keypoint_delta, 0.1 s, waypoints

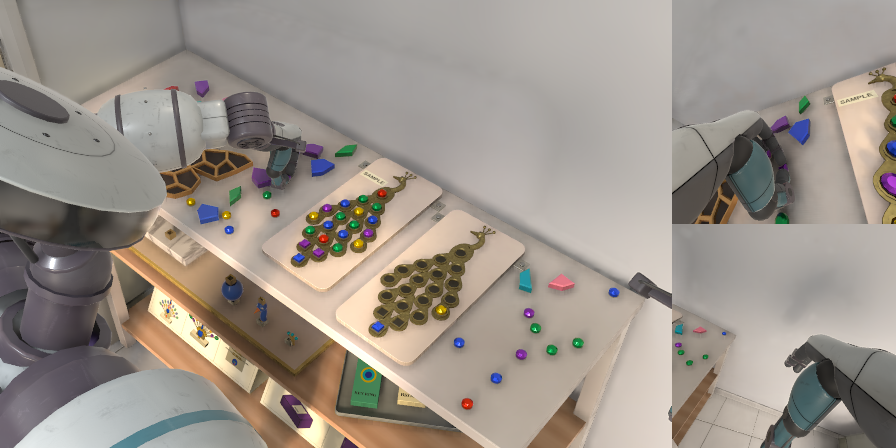R 451 820 581, 0 100 0, 77 0 64, 119, tips 21 -14 152, 30 130 154, 6 130 155. L -114 1079 1264, 0 100 -1, -27 -1 -96, 1, tips 24 -41 133, 27 -70 136, 9 -54 91. Base. Camera 1083, -1 69 72, 100 1 0

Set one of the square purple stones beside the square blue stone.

R500500500 L501479497500500506498499498t501494497i501505497m500500493 B500500500
